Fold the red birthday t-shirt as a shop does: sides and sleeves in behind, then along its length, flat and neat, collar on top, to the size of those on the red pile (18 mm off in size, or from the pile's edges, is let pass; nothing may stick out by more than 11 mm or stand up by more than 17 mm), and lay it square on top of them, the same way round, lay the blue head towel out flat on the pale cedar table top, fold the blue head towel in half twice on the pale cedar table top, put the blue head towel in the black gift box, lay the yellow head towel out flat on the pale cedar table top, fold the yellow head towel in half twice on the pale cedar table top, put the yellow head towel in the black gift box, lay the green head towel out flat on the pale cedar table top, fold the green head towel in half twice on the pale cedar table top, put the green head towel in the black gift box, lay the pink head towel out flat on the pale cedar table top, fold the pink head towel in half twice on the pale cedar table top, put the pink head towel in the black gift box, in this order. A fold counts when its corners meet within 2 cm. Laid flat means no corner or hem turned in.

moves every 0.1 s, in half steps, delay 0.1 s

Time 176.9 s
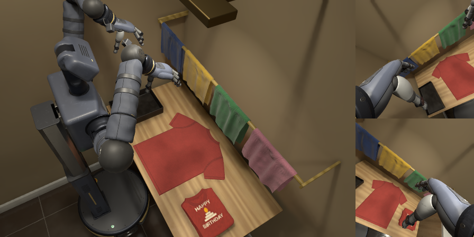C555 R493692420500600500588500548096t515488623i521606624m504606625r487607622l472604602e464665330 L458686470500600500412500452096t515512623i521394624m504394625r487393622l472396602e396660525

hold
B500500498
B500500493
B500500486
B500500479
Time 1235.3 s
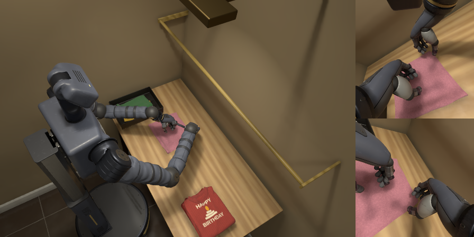C555 R532852468486599498537507593032t515523625i521570626m504570626r487571622l472573609e502795371 L502850473501599487416494446029t515474624i521430625m504430625r487430621l472427609e401807477

R501508498500480500500 L492508441499494502500
R499510497500482500500t500501500i500499500l500499500 L493512439
R499512497500482500500 L494516438
R498514499500482500500 L496520437
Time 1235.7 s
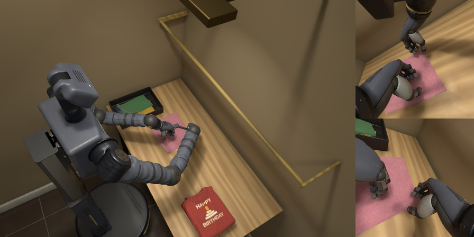C555 R532854467487599496521507598031t515524625i521570626m504570626r487571622l472572609e504793373 L500852459501599486418493443030t515476624i521431625m504430625r487430621l472427609e400811467

R498516499500482500500 L496526443
R498520499500484500500m500499500r500499500 L497530450
R498524499500486500500 L496532465
R498524499500490500500 L497528479
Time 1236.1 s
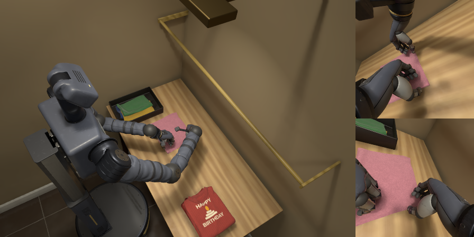C555 R532858467487599494510507599030t515524625i521569626m504570626r487570622l472572609e504792375 L500857449501599486418493443030t515476624i521431625m504430625r487430621l472427609e400812462

R500522500 L498526490
R500520500 L498522495e499500502
R500514500 L499512497
hold
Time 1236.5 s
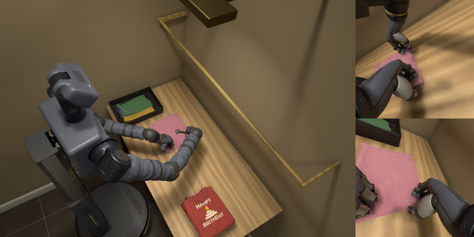C555 R531863467487599494507507599030t515524625i521569626m504569626r487570622l472572609e503793378 L499863447501599486418493443030t515476624i521431625m504430625r487430621l472427609e400813460

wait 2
L500502500
R500502500
R500504500 L500504500
R500504500 L498504499
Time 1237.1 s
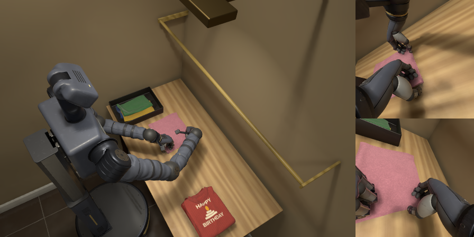C555 R532863467487599494507507599030t515524625i521569626m504569626r487570622l472572609e503793378 L500863447501599486418493443030t515476624i521431625m504430625r487430621l472427609e400813460

R500504500 L498506499
L500506500
Rm499501500
R501504498 L500506500
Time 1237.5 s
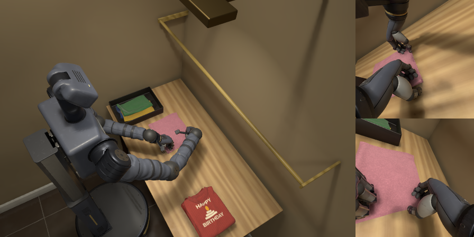C555 R532863467488599494507507600030t515524625i521569626m504569625r487570622l472572609e502793379 L499864446501599486418493443030t515476624i521431625m504431625r487430621l472427609e400813460

Lm500500501
hold
R500504500
Rm500502501
hold
R501504494
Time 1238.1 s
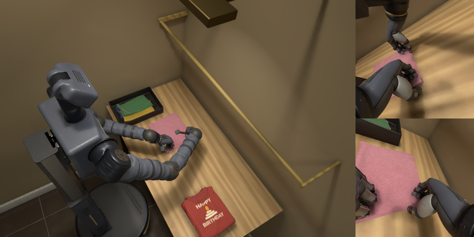C555 R532863467488599494507507600030t515524625i521569626m504569625r487569622l472572609e502793379 L500864447502599487418494443029t515476624i521431625m504431625r487430621l472427609e400813460

R501504487500502500500r500501500 L496506494499502502500m500498501
R504506478499504502500 L494506489499506502500m500498502
R504506467497506501500 L492506483497510501500
R502506457497508501500 L490506480497514501500
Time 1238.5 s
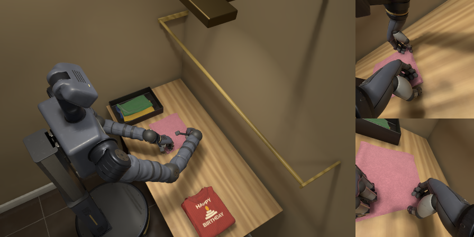C555 R532863464487599495509507599031t515524625i521569626m504570625r487570622l472572609e503794376 L499864445501599487417494445030t515476624i521431625m504431625r487430621l472427609e400813460

R503508451500508500500 L489506477499516502500
R501508445499510502500m500500501 L487508476499516502500
R500508443497510501500 L485506475499516502500
R498508444497510501500 L482506476499518502500
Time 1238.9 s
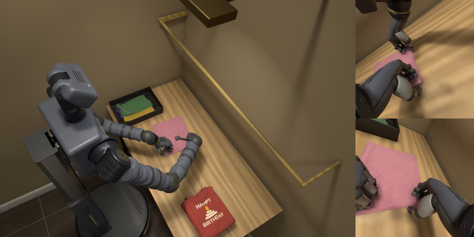C555 R532863453488599496516506598031t515524625i521569626m504570625r487570622l472572609e503796362 L497864440500599487411494456030t515476624i521431625m504431626r487430621l472427609e398813461

R493508444499510502500m500499501 L483506479499518502500
R490508445497510501500 L482506481497516501500
R490508447497510501500 L482506481497516501500
R487508448496510503500 L481506480499518502500
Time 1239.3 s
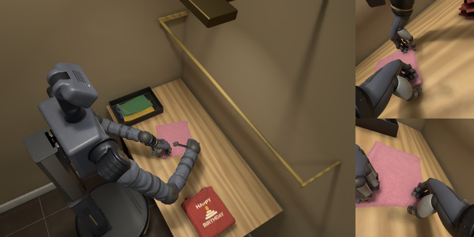C555 R531863444488599497523506597030t515524625i521569626m504569625r487570622l472572609e501798352 L494864437498599487406494466030t515476624i521431625m504430626r487430621l472427609e396813463

R485508447498510504500 L480506482499518502500
R483508446499510502500 L479506484499518502500
R479508446497510501500 L478506481499518502500
R476508447497510501500 L477506483499516502500m500499500
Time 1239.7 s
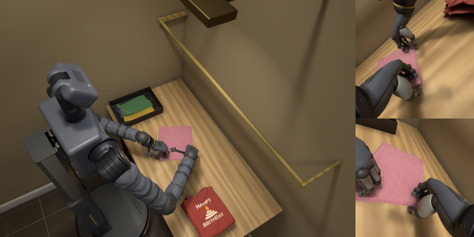C555 R528863433487599498530506595030t515524625i521569626m504569626r487570622l472572609e499798341 L490864433497599487403494478030t515476624i521431625m504430626r487430621l472427609e393813465

R475506449496510503500 L476506485499516502500
R474506448496510503500 L474506484499518502500
R472508452499510502500 L476504485499518502500
R469506453499510502500 L475504488499516502500m500500501
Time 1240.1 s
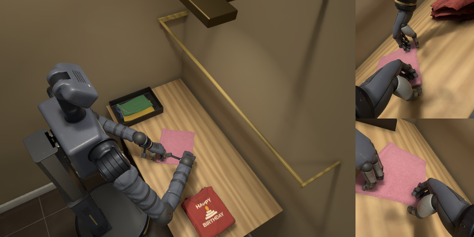C555 R523863423487599498536506593030t515524625i521569626m504569626r487570622l472572609e495797330 L485864430495599488401494490030t515476624i521431625m504430625r487430621l472427609e391813468

R467506453497510501500 L474504490499518502500
R465506457497510501500m499500500 L474506490499518502500
R463506461498510504500 L473506492499518502500
R461506460498510504500 L472506494499518502500
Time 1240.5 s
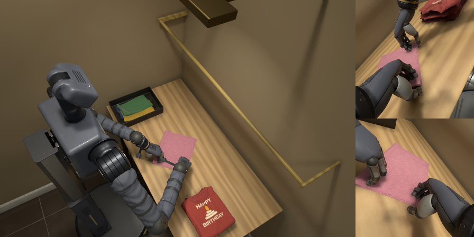C555 R517863414487599499543506590030t515524625i521569626m504569625r487570622l472572609e490796320 L480864427494599489400494503030t515476624i521431625m504430625r487430621l472427609e388812471

R459504461499510502500m501500500 L471506495499518502500
R458504463497510501500 L471506495499518502500
R457504464497510501500 L469506495499518502500
R456504466499510502500 L470506497499518502500
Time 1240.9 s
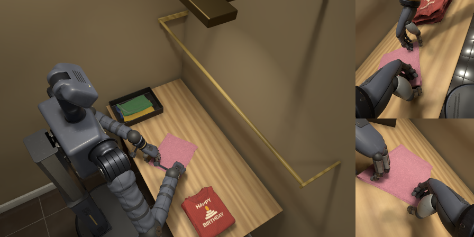C555 R509863407486599500550507587030t515524625i521569626m504569625r487570622l472572609e483794312 L475864426493599489401494516030t515476624i521431625m504430625r487430621l472427609e386810476

R455504468499510502500 L470506497501518503500
R453504467499510502500 L470506497501518503500
R452504471499510502500 L472506498499518502500
R451504473498510499500 L473506501499518502500
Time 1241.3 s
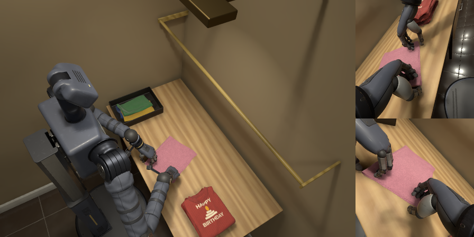C555 R499863400486599502556507583030t515524625i521569626m504570625r487570622l472572609e474793305 L469864426491599491404494528030t515476624i521431625m504431625r487430621l472427609e383809480

R452504475498510499500 L471506502498518504500
R450506479499510502500r500499500 L470506504500518504500
R448506480499510502500m499500501 L471506506501518503500
R446506484499510502500 L472506509499518502500
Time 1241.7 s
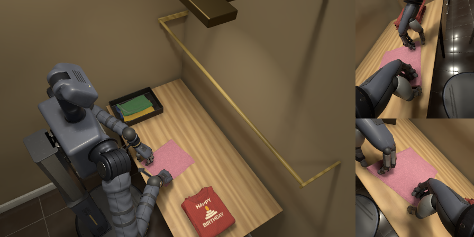C555 R488863395487599503562506578030t515524625i521569626m504569625r487569622l472572609e460792300 L463864426490599492410494542030t515476624i521431625m504431625r487430621l472427609e382805486

R445506485497510501500r500501500 L470506508499518502500
R446506488497510501500 L472506509501518503500
R452506489499508502500r500501500 L475506511501516503500
R461506493499506502500 L481506509501512503500
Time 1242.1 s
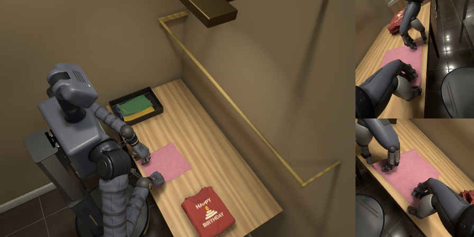C555 R479863393487599503567506574030t515524625i521569626m503569625r487570622l472572609e450792299 L458864428489599493415494552030t515476624i521431625m504431625r487430621l472427609e380803490

R471506495498504504500m501501501 L484506506499508502500
R482506496498504504500 L489506506499506502500
R490506498
hold
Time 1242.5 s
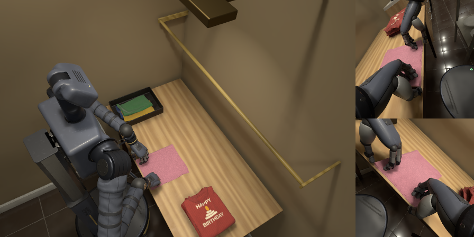C555 R474863392487599504569506572030t515524625i521569626m504569625r487570622l472572609e443792298 L456864428489599494418494557030t515476624i521431625m504430625r487430621l472427609e380801493

hold
R496500498 L497500501
R496492498m500502502 L497494501
R498486499 L497486501
R498480499500500500500t500499500i500501500m500501500r500501500l500501500 L499480502500498500500t500501500i500498500r500499500
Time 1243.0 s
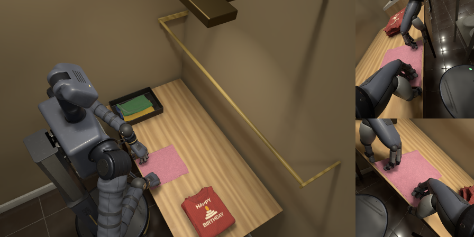C555 R474863392486599503569507572030t515524625i521569626m504570626r487570622l472572609e442792298 L456863429488599494418494557030t515476624i521431625m504430626r487430621l472427609e380801493

R498484499503500495500m500500499 L500484500500490496500
R498492499504502491500t500498500i500502500m500501499r500502500l500502500 L498490499502480490500t500502500i500498500m500498499r500498500l501498500
R498496499505502489500 L496494498501474487500
R499496497506502487500t500498500i500502500m500502500r500502500l500502500 L496494498502474486500t500502500i500498500m500498499r500498500l500498500
